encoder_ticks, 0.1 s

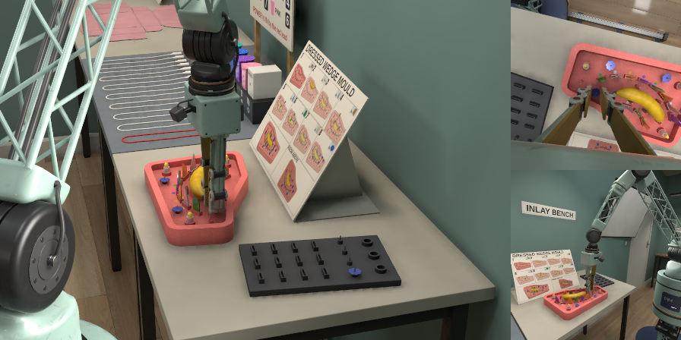R joints 37 37 117 0 26 -131, 569 -401 858, 0 0 -100, 100 7 0, 22. Torso joints 76. Base. Camera -959 -50 1653, 87 -25 -42, -28 -96 0
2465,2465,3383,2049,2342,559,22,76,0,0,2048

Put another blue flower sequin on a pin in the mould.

2465,2465,3383,2049,2342,559,37,76,0,0,2048
